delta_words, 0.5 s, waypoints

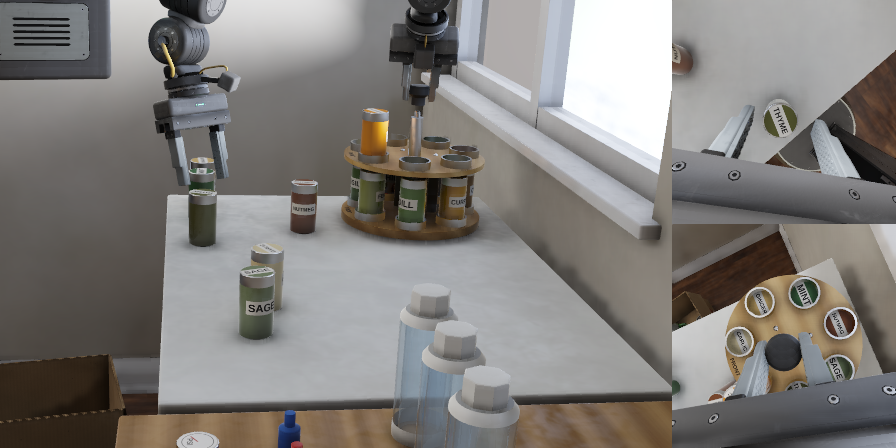R 156 285 1674, 2 90 43, 100 0 -4, 33. L -188 400 1495, 21 95 -21, -71 0 -70, 64. Camera 514, 2 30 95, 100 -5 0

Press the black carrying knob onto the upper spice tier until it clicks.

R down 8 tipaway 0 close 31 L right 0 tipaway 0
